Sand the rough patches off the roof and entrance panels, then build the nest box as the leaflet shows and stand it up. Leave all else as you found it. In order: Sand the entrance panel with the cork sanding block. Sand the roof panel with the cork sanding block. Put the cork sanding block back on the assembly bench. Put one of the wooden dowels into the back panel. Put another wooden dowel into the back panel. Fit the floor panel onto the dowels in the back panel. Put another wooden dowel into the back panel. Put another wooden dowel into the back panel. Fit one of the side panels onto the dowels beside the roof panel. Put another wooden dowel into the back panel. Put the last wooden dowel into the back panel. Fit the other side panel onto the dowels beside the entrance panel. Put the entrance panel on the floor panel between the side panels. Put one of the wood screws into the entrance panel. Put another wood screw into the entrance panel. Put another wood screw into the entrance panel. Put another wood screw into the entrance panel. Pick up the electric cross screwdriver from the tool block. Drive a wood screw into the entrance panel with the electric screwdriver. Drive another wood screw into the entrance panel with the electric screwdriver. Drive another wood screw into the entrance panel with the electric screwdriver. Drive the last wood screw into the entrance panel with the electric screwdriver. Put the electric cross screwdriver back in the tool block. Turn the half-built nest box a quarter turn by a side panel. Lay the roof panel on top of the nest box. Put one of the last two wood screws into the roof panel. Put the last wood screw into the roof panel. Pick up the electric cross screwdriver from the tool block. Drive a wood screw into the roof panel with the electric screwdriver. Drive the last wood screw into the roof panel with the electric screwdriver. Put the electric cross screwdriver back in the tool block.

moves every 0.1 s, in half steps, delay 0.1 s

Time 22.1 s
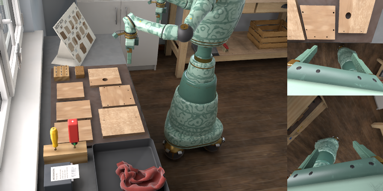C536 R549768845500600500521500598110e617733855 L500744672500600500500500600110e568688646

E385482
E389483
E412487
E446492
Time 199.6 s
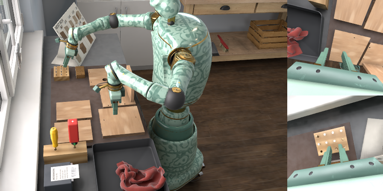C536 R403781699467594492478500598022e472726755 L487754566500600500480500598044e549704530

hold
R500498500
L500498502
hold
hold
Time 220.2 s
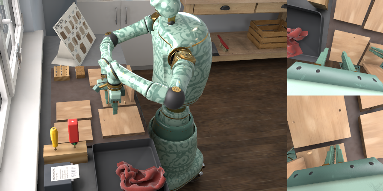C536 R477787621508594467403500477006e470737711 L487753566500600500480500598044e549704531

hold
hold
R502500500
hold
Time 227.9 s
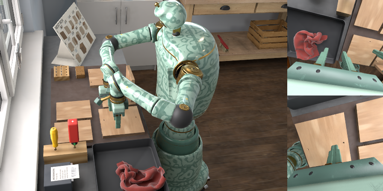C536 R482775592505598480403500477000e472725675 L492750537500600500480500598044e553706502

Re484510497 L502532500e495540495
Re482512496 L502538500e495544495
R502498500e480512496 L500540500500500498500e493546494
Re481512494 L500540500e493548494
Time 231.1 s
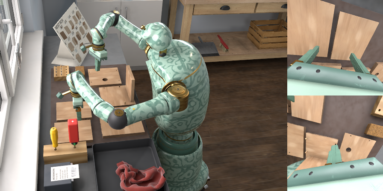C536 R456759665497600496446502584000e476712737 L436781596499599517482483597099e490740540

R502482633506560493500 L455522546
R504486624506556493500 L484510517
R505490579503536495500
R504496529503514497500
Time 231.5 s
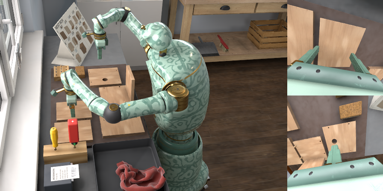C536 R457756688500600498479502598000e490714753 L430784602497598518482482597099e487742547

hold
hold
hold
hold
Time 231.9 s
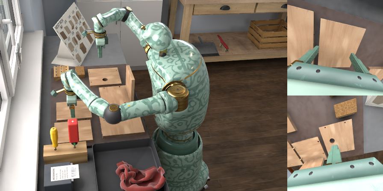C536 R457756689500600500480500598000e490714753 L430784602496598518482482597099e487742547

hold
L500498498
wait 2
L502498500
hold
L504506499502498500500
L508522493502494498500
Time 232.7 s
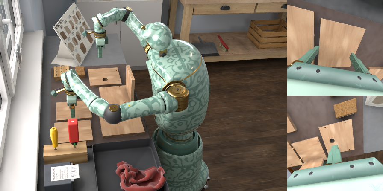C536 R457756689500600500480500598000e490714753 L430784602496598519482481597099e488743546

L508530492502492498500
L505526495
L502518498
hold
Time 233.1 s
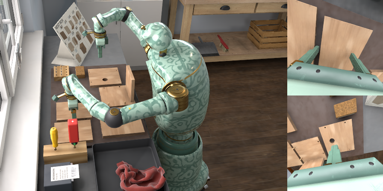C536 R457756689500600500480500598000e490714753 L431789601496598519478480596099e489746544

hold
hold
L500498510
L498498520
L492498537
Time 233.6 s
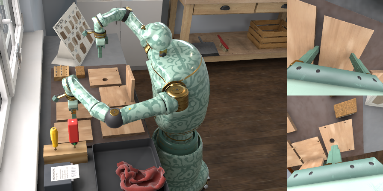C536 R457756689500600500480500598000e490714753 L431790602496598519478480596099e488746546

L488498555
L486498563
L486498564
L486498563
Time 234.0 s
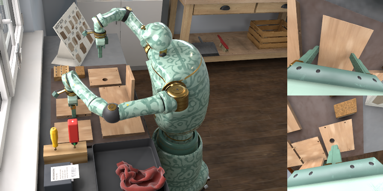C536 R457756689500600500480500598000e490714753 L429790613497598519478481596100e484745557

L487498561
L489500551
L492494537
L499470514
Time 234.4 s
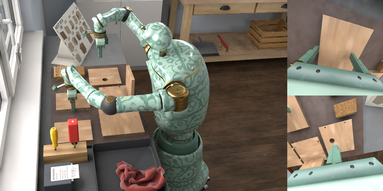C536 R457756689500600500480500598000e490713753 L426790623497598519478481596100e483744565

L503450495
L503460488
L503484495
hold
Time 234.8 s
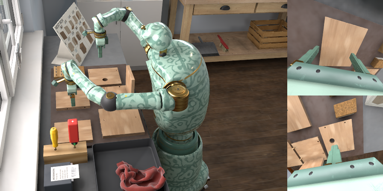C536 R457756689500600500480500598000e490714753 L426783624496598519478480596099e482740566

hold
R486488481496500499540 L502478492497516505480
R466484458492500498540 L503462486496534509500
R450508438488498497540 L502470482497546514500
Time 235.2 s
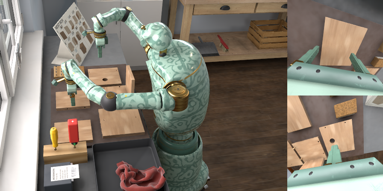C536 R456755688501600499480501598000e489713752 L426781623496598519483481597099e482739566

R442538430486498499525 L502492480497552514500
R437554425484498499500 L502506480495554515500
R435556424484500499500 L504508480495554515500e506528481
R437556423484500499500 L506506481497554516500
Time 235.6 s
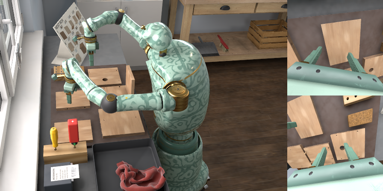C536 R443762672504599488479512597056e475717739 L427778619492598518525484595079e483742561

R437556423484500499500 L504506480499554514500
R437556423482498498500 L504508482501554515500
R437558425482498500500 L504508482501554515500
R441562432485500501500 L506506483503554515500
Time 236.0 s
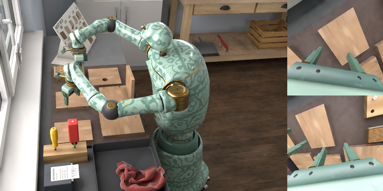C536 R429774656507597477479524595056e466725727 L427780615489597522562489578079e485748556

R449564442488500499500 L506506483505554515500
R469544465492500500500 L506506483507554514500
L506508483507554514500
L507516485507552514500
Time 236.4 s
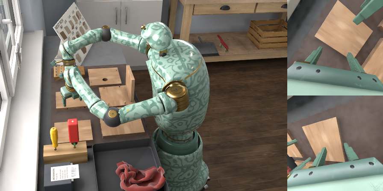C536 R421785646508595471479530593056e462732719 L428782611489595530588495548079e488754551

R502498500 L507524487505546513500
L504520493503528507500
L502508498502512502500
hold
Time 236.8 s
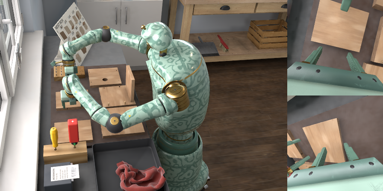C536 R421785646507595470479531593056e462732719 L429785609492593536597500523079e489759550

hold
hold
hold
R508518500 L502516502500498500500
R515534499 L503534505500496500500
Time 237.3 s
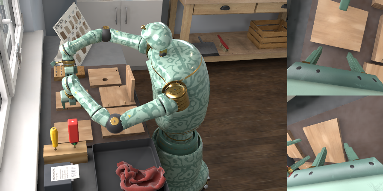C536 R421785646507595470479531593056e462732720 L429786609492593537598500522079e490760550

R511538498 L503536505
R504528499 L502528502
R502516498 L500514500
R502504500
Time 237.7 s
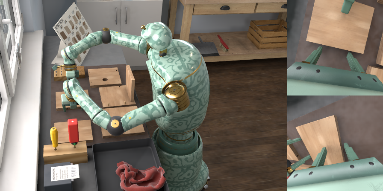C536 R422792646507595470479531593056e462736720 L429793610491593536597500523079e491764550

L502498500
hold
hold
hold
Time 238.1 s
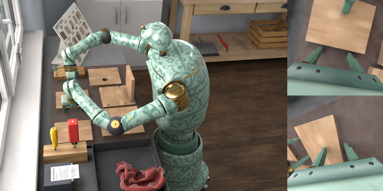C536 R422792646507595470479531593056e462736720 L429793610491593536597500523079e491764550

R503498495 L499498504
R504498491 L498498510
R505498487 L499498512
R505498487 L499498512
R504494491
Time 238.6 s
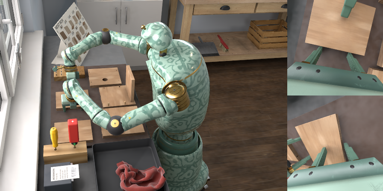C536 R423792644507595470479530593057e462736719 L429793611491593536597500523079e490763552

R504488493 L500500508500500500500
R504478493500500500500
R504470491504500501500
R507466487508500502500
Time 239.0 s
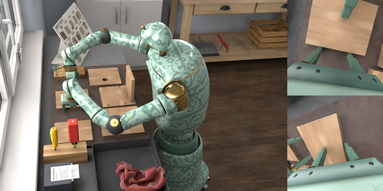C536 R423790644506596472479528594057e462733718 L429793612492593535597500523079e490763552

R507462485512500503500
R508458481514500503500
R511456478516500503500
R511458476516500503500
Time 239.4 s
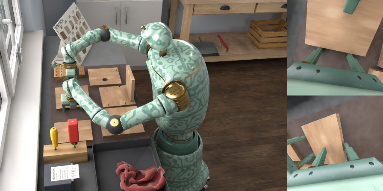C536 R423782642504598483478517596057e461725711 L429793611492593535597500523079e490763552

R512458472516500503500
R513460468516500503500 L500496508e501510506
R514462464516500503500
R515466460 L500498508
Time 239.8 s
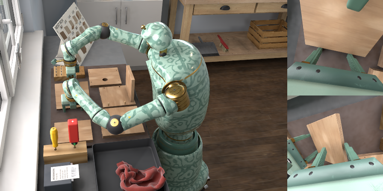C536 R424773638500600498478502597058e461717700 L429793611492593535597500523079e490764553

R515466458500500500500
R516472456 L501498506
R514478456
R514484456
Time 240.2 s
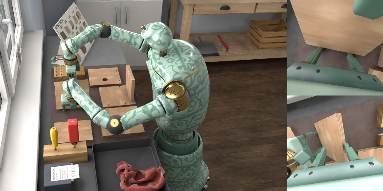C536 R425766632499600502478498597057e462713694 L429793611492593535597500523079e490764553

R514488456497500497500 L501496504
R514492456498500498500 L503486495
R513498458 L506474483
R513500460498500500500 L509470467
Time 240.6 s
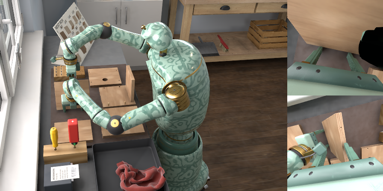C536 R427761623499600503478497597057e464710684 L429792610492593535597500523079e490763551

R513502460498500500500 L512472455
R513506460 L512474454
R512508462498500500500 L512474454
R512510464 L512476455
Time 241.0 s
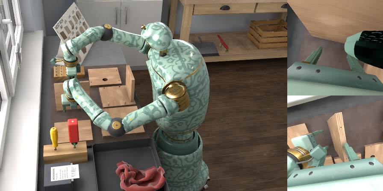C536 R429759617498600504477496597056e465709678 L431787603491593536597500524079e492761545

R512512466500502498500 L512476454500500500500
R508514471 L512476454
R507512477 L512470454
R505492489 L513446452
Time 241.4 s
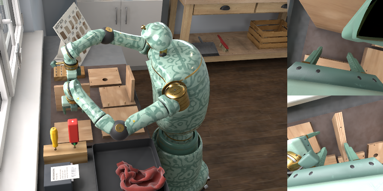C536 R431759610498600506478493597056e467710669 L434781592491593536597500524079e496757536

R505472497e502496498 L513426450
R504470501e500496500 L509442467
R504486501 L506476489
hold
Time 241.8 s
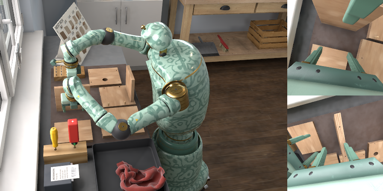C536 R431754609499600505478495597056e468710668 L436770584491593536597500523079e497750531

hold
hold
hold
hold
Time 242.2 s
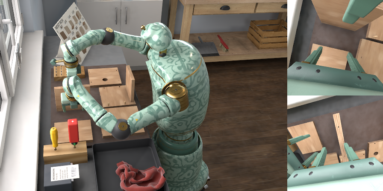C536 R431754609499600505478495597056e468709668 L436770584491593536597500523079e497750531

hold
R503498535494500499494 L516468491496486499500
R507498563490500498500 L531442480495472497500
R507496555 L547448471491460494500
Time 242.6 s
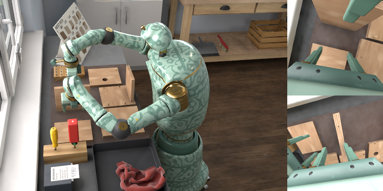C536 R431755613499600502478497598050e465709678 L437766582489593534595500530079e499745528

R506498522 L557474463490450492500
L561490456490446490500e545468454
L562490458490444490500e546468457
L563488463490444490500
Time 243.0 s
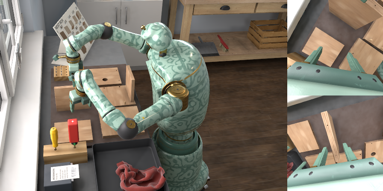C536 R432755617500600501478499598050e465708682 L447761575485596524582499557079e505739520

L564490461492444488500
L564490459493446486500
L566490459493446486500
L566490461495444487500
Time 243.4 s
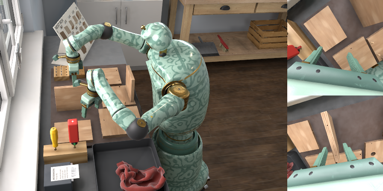C536 R432755618500600500478500598050e465708682 L460759567485598512553498585079e515731512

L566490461495444487500
L566490461495446485500
L565490463497446485500
L567490463497444485500
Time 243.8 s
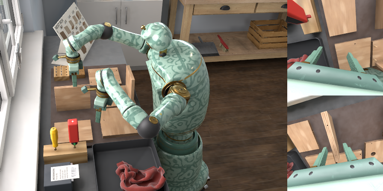C536 R432755618500600500478500598050e465708682 L475757557492600503511498599079e529722506

L563490465497448485500
L542492478498468489500
hold
L502500500500498498500
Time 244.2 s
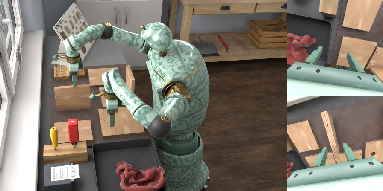C536 R432755618500600500478500598050e465708682 L485755551499600500481500598079e536719504

L500500500
R502504500
R501532494498500500500
R502564490
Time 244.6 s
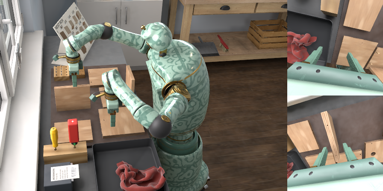C536 R432756618500600500478500598050e464710682 L485755551500600500481500598079e536719504

R500582492
R501584496
R502572500
R500556502
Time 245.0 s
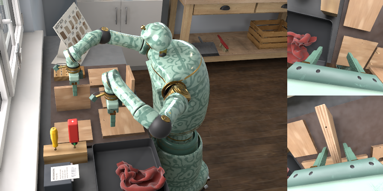C536 R432773616500600500478500598050e461719683 L485755551500600500481500598079e536719504

R500538500
R500524500
R502512500
hold
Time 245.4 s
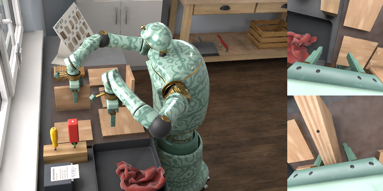C536 R432780616500600499478501598050e460722683 L485755551500600500481500598079e536719504

hold
R500504500500498502460
R500504502500498502460
R500504502500500502460
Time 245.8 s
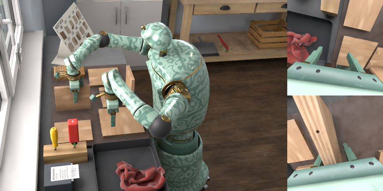C536 R432780616500600499477501597032e460722683 L485755551500600500481500598079e536719504

R502506500500500500482
hold
hold
hold
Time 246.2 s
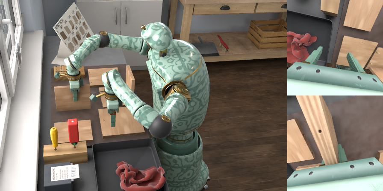C536 R432780616500600499477501597018e460722683 L485755551500600500481500598079e536719504

hold
hold
R502462502
R502424502
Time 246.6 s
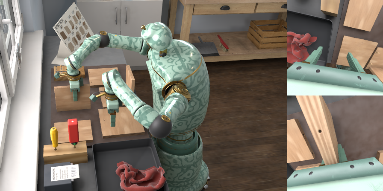C536 R432779616501600500477500597018e460722683 L485755551500600500481500598079e536719504

R502430500
R504468499
hold
hold
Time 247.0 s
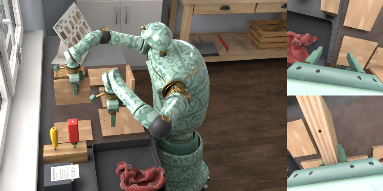C536 R432769616500600500477500597018e462716683 L485755551500600500481500598079e536719504

R502494500
R504482501500500502500e506486501 L504486501e505484503
R504464501e513472499 L506468501500500502500e513460507
R504448501500500502500e517462496 L505450503e515442507
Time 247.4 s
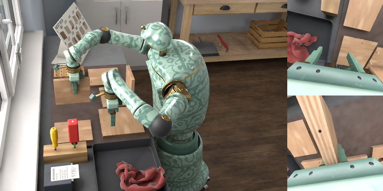C536 R432766616500600500477500597018e463714683 L485752551500600500481500598079e537716504

R503444503e520460494 L505446503e514436511
R502454500e518464492 L502456500e512440511
R500470500e514474491 L498468500e510450508
R498486500e510488492 L496484499500500498500e505464505
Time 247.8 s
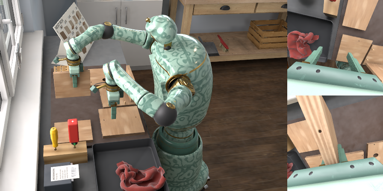C536 R433757616500600499477500597018e466707681 L485743552499600500481500598079e539706506

R498496502
hold
hold
hold
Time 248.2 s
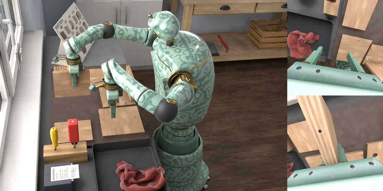C536 R432757616500600500477500597018e467706680 L485743551500600500481500598079e540701507

R518496502500478500500 L504498501
R533500501500454500500
R538502502500442500500
R536500504500444500500
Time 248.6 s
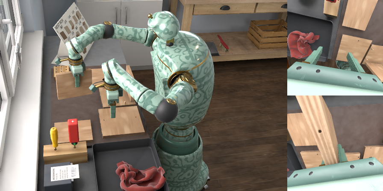C536 R437757616500600499452501588018e466708683 L485743551500600500481500598079e540701507

R538502502500444500500
R538502502500444500500
R538502502502442502500
R538502502502442502500
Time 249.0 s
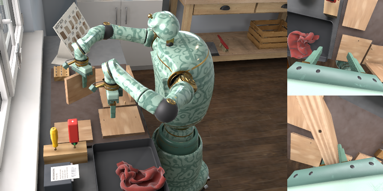C536 R445758617500600499420501561018e465711686 L485743551500600500481500598079e540701507

R538502504500444500500
R536502504500444500500
R536502502500442500500
R538502502500444500500
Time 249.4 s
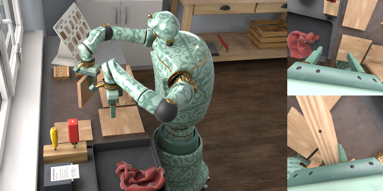C536 R452759617500600499403500522018e464714688 L485743551500600500481500598079e540701507

R538502502500444500500
R538502504500444500500e496524499
R536502502500444500500
R536504502500442500500
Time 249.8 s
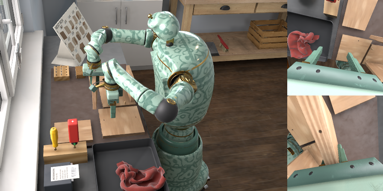C536 R459760617501600500401501486018e464718688 L485743551500600500481500598079e540701507

R538502502500442502500
R540502503500444502500
R538502502500444500500
R536502502502444500500e500524492
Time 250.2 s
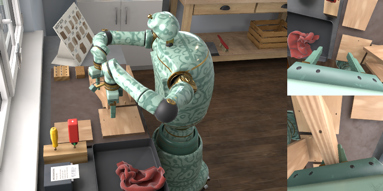C536 R468761618501600500418500442018e464723688 L485743551500600500481500598079e540702507

R536502502502444500500
R538502502500442500500
R536502504500444500500e500504498
R538504504500444500500e501504496
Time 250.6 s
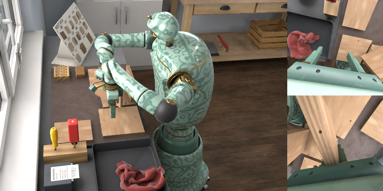C536 R475762618500600500449500414018e464727686 L485743551500600500481500598079e540702507

R538502502500444500500e501500494
R538502502500444500500e501500494
R536502502500442500500e502502492
R536504502500444500500e502502492
